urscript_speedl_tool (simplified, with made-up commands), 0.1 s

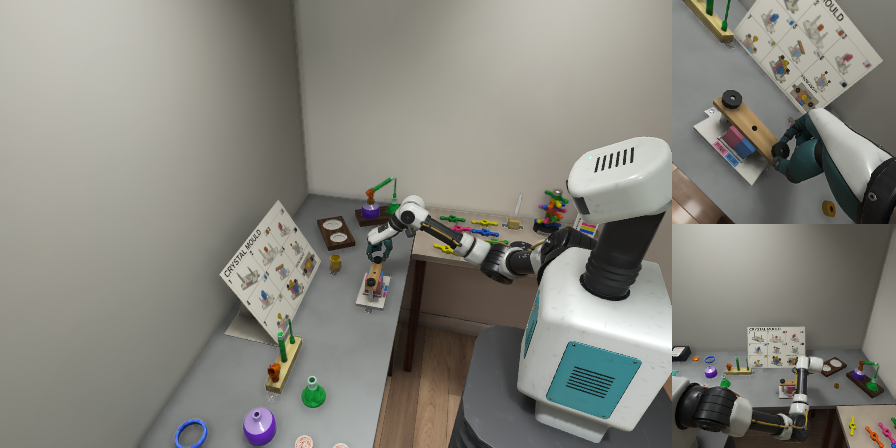R 123 867 1049, 0 100 -1, -100 0 1, 10, tips 15 30 124, 16 67 125, 7 44 63, -10 42 57, -22 42 52. Base. Camera 974, -2 56 83, 100 3 0

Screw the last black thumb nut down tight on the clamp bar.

speedl(in_tool([0.000, 0.000, 0.000, 0.00, 0.01, 0.30]), a=5)
rq_move(255)
set_thumb([0.000, 0.000, 0.000])
set_index([0.000, 0.000, 0.000])
set_middle([0.000, 0.000, 0.000])
set_ring([0.000, 0.000, 0.000])
set_little([0.000, 0.000, 0.000])
set_base([0.000, 0.000, 0.00])
